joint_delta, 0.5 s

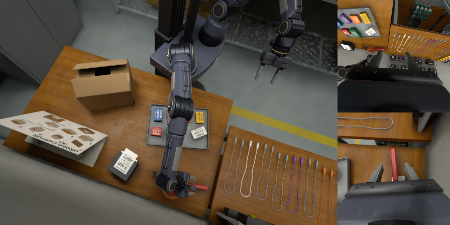R joints 48 59 -25 41 54 73 72, 512 -643 902, 55 33 -77, 50 -86 -1, 60. L joints -15 26 28 94 -17 45 -18, 456 -85 1169, 25 -51 -82, 90 44 0, 64. Torso joints 564. Base. Camera 350 -735 1937, -16 29 -94, 77 63 6

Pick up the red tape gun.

R504538510484506474491500 L500500500500500500500500 B500500500
